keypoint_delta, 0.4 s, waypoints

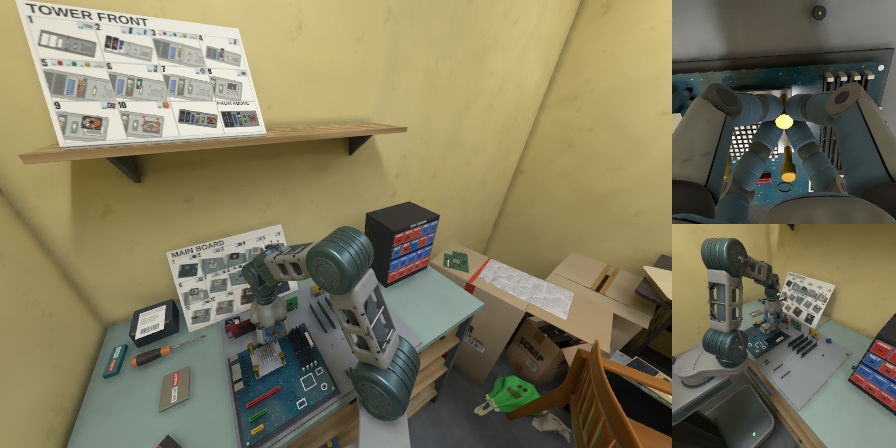R -200 655 461, 0 100 0, 95 0 -32, 10, tips 0 -14 156, 15 0 156, 0 15 156, -15 0 156. Base. Camera 738, 0 48 88, 100 0 0

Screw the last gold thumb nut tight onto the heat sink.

R500501500492500503508500497t500496500i504500500m500504500r494500500 B500500500
